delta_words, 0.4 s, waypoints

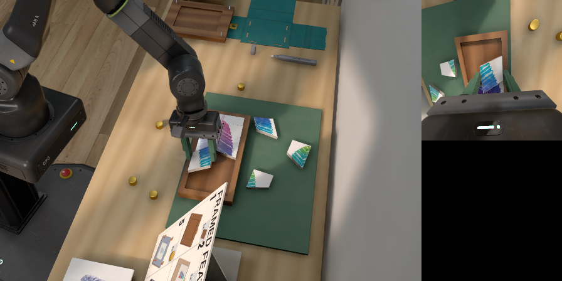R -19 974 755, 13 98 -17, -96 17 21, 50. Base. Camera 1039, 0 77 63, 100 0 0

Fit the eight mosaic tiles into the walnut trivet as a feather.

R down 1 away 1 close 5 B500500500
